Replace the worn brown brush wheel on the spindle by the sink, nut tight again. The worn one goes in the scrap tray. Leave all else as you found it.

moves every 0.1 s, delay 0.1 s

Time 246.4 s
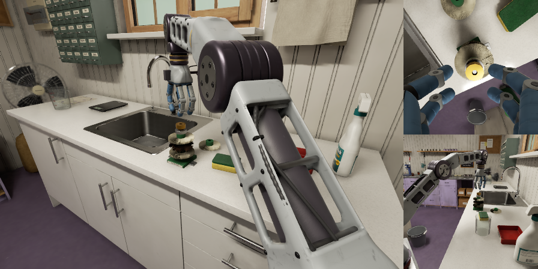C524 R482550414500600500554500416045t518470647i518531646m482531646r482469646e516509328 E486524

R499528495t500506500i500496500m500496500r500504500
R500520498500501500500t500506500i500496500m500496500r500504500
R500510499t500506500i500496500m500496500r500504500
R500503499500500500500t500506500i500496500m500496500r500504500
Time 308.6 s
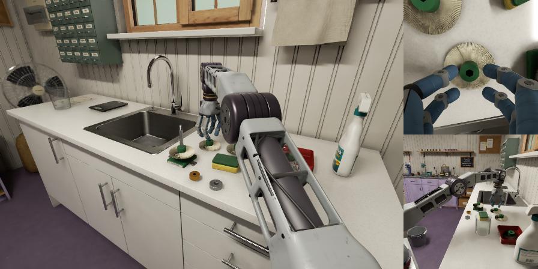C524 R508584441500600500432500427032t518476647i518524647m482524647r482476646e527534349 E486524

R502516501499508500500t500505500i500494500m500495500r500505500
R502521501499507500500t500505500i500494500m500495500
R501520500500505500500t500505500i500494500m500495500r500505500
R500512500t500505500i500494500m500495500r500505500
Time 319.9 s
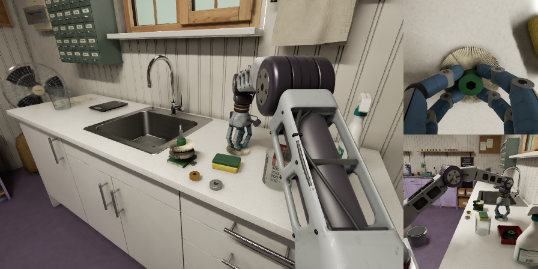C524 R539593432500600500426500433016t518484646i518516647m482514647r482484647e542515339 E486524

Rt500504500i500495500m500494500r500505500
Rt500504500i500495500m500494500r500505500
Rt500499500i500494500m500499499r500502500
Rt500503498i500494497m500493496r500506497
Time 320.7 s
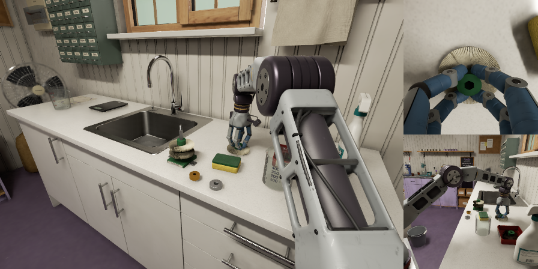C524 R539593432500600500426500433003t519489645i518508646m482505645r482490645e542515339 E486524

R500498500m500486493
R500494500
R500483500500501500500
R499471499500502500500
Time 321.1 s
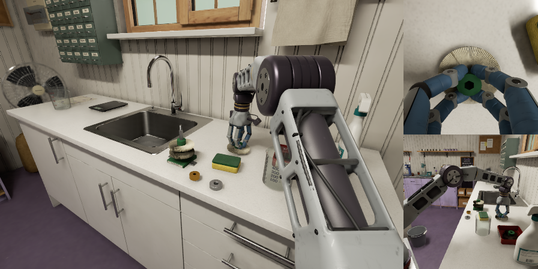C524 R539591432500600500426500433003t519489645i518508646m482505645r482491645e542515339 E486524

R495458498501502500500
R489450497500503500500
R480449494500504500500
R471455491500504500500
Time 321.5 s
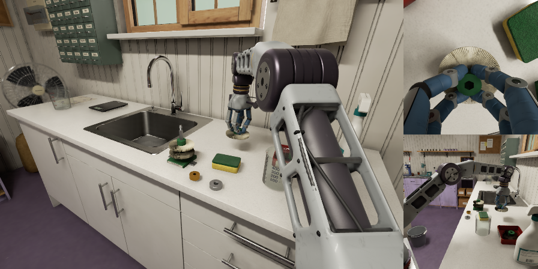C524 R535573431500600500423500436003t519489645i518508646m482505645r482491645e541512337 E486524

R462463486500504500500
R455473485499505500500
R450482483499505500500
R448488483500505500500
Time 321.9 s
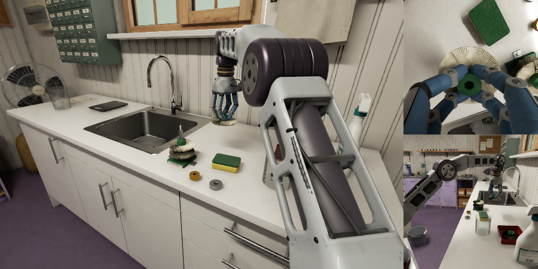C524 R518558425500600500418501442003t519489645i518508646m482505645r482491645e534509333 E486524

R447492482500504500500
R447494482499504501500
R448495483499504501500
R451495484500504500500
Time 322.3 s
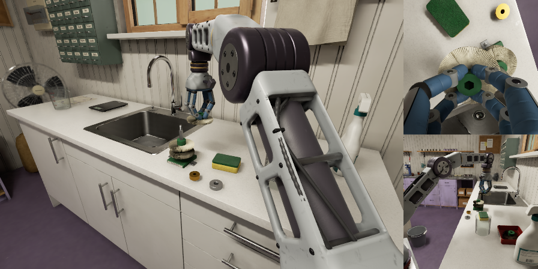C524 R496555417500600500415500447003t519489645i518508646m482505645r482491645e524505328 E486524

R463499488500503500500
R478502493
R490503497500501501500
hold
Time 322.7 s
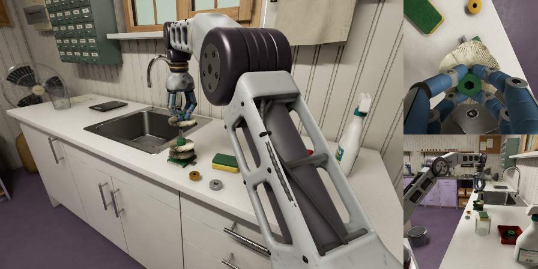C524 R482554412500600500413500451003t519489645i518508646m482505645r482491645e517506325 E486524

hold
hold
R500501500500499500500
R500503500500498500500
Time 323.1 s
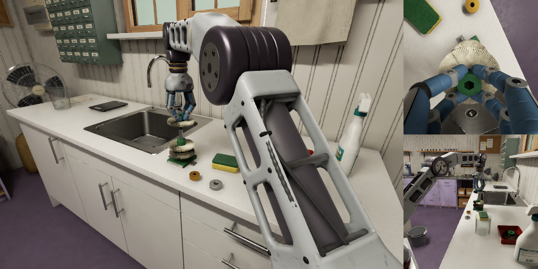C524 R482555412500600500413500451003t519489645i518508646m482505645r482491645e517505325 E486524

R499505500500498500500
R500505500
R500505500
R500505500
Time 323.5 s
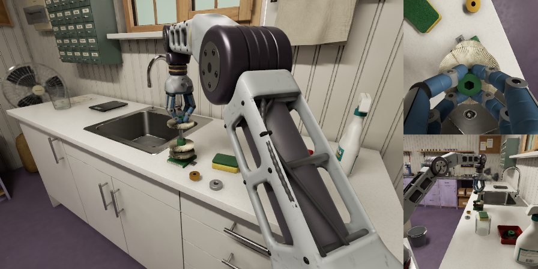C524 R482557412500600500414500449003t519489645i518508646m482505645r482491645e517505325 E486524

R500506500
R500505500
R500505500
R500506500
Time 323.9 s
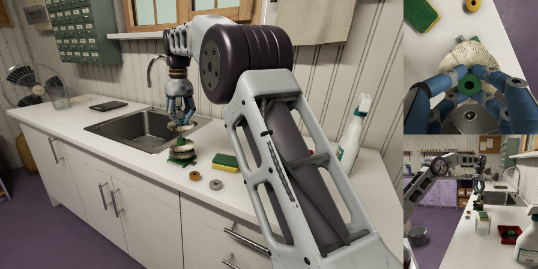C524 R481559412500600500414500449003t519489645i518508646m482505645r482491645e517505325 E486524

R500506500
R500505500
R500505500
R500505500
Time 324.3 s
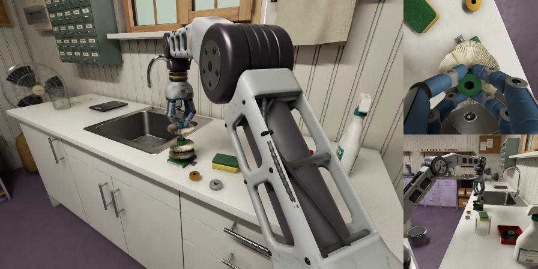C524 R481562412500600500414500449003t519489645i518508646m482505645r482491645e517505324 E486524

R500504500
hold
hold
hold
R500510500
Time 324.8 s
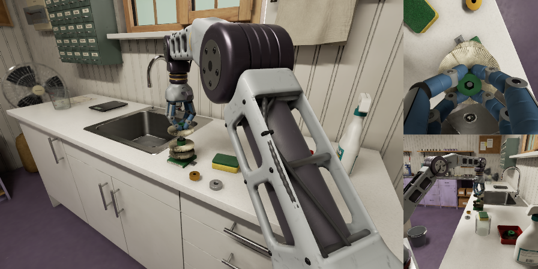C524 R481563412500600500414500449003t519489645i518508646m482505645r482491645e517504324 E486524

R500520500
R500521500
R500514500
R501507500
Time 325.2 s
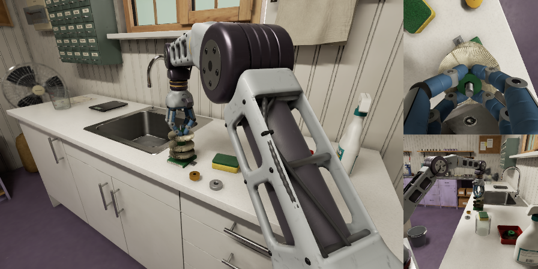C524 R481569412500600500414500449002t519489645i518508646m482505645r482491645e517504324 E486524

hold
hold
R500500500t499506497i500489495m500490495r500511495
Rt499496500i500502499m500504499r500498499
Rt499484501i500517501m500520501r500484501
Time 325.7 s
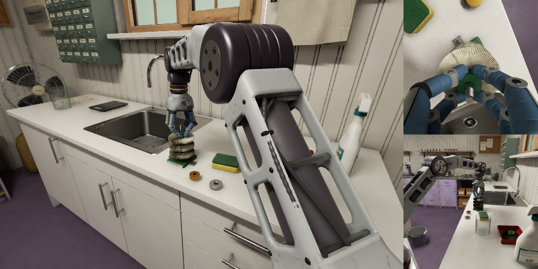C524 R481571412500600500414500449002t519490645i518508646m482505645r482491645e517504324 E486524

R500499500t499481501i500522501m500524501r500479501
Rt500482501i500521501m500523501r500479501
Rt500491501m500512501r500490501
Rt500498500i500504500m500504500
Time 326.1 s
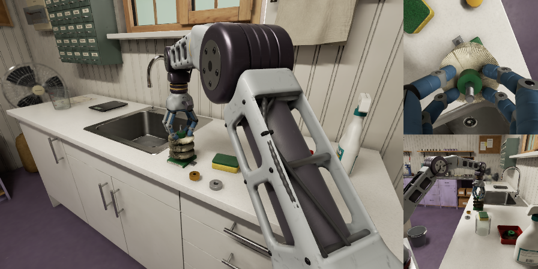C524 R481571412500600500414500449040t518471646i518527647m482527646r482472646e517504324 E486524

R500498500t500501500
R500488500i500499500m500499500r500501500
R501477500t500501500
R502473498i500499500
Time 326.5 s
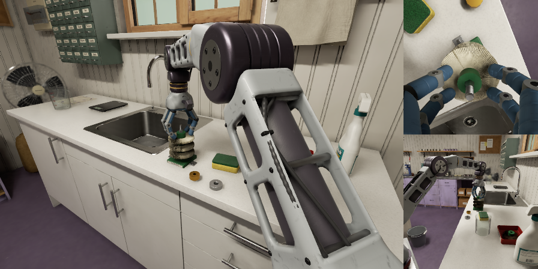C524 R481569412500600500414500449046t518469646i518531647m482531646r482469647e517504324 E486524

R504478494499499500500
R511492485499497500500
R519507476500496500500
R526514467500495500500
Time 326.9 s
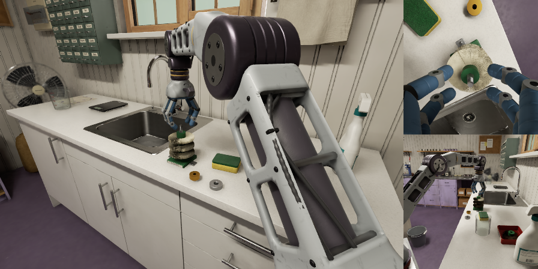C524 R484560409500600500415500447045t518469646i518531647m482530646r482470647e519501321 E486524

R529518463500494500500
R530519461500494500500
R531519461500494499500
R531519461500494499500
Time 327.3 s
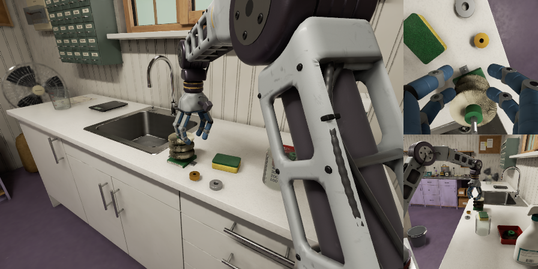C524 R496568394499600500420500440045t518469646i518531647m482530646r482470647e527488306 E486524

R530521462500494500500
R526526466500493500500
R521532472499492499500
R514531483499493499500
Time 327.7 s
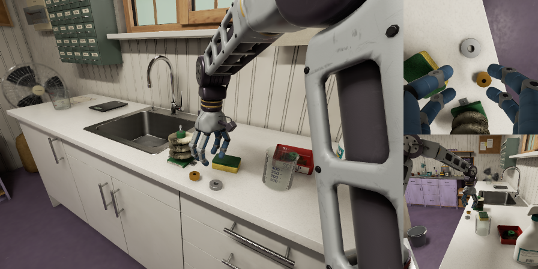C524 R509577378500600500426500433045t518469646i518531647m482530646r482470647e534481293 E486524

R506525492500494500500
R501514497
hold
hold
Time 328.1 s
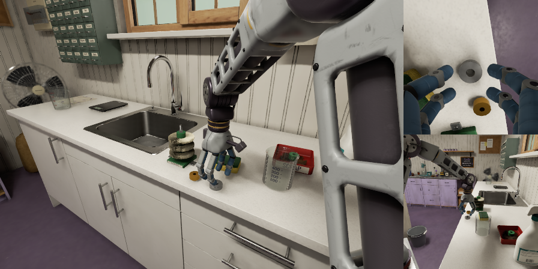C524 R513588373500600500432500427045t518469646i518531647m482530646r482470647e535481293 E486524

hold
R500509501t500503500i500497500m500497500r500504500
R501518501t500505500i500495500m500496500r500505500
R501521500i500495500m500496500r500505500
R500518500t500505500i500495500m500496500r500505500
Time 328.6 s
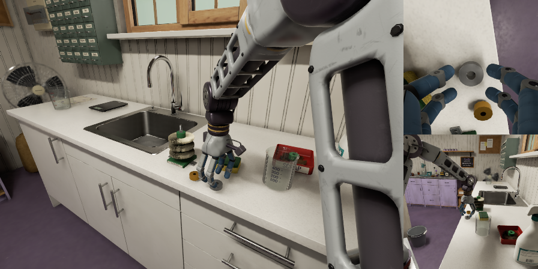C524 R513592373500600500432500427040t518472646i518528647m482528646r482472647e535482295 E486524

R500511500t500505500i500495500m500496500r500505500
Rt500505500i500495500m500496500r500505500
Rt500505500i500495500m500496500r500505500
Rt500504500i500495500m500496500r500505500
